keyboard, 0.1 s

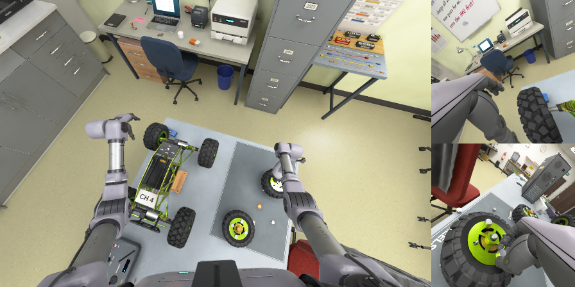R 382 914 136, 0 100 0, -39 0 -92, 10, tips 15 34 124, 22 59 125, 5 59 125, -11 40 61, -27 38 55. L -440 700 361, 0 100 0, 4 0 -100, 96, tips 15 12 123, 26 -105 124, 5 -106 125, -16 -106 122, -40 -102 103. Base. Camera 1773, 0 93 36, 100 0 0

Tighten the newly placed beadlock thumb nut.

R> e11 x10 ring 0 1 -1 little 0 1 -2
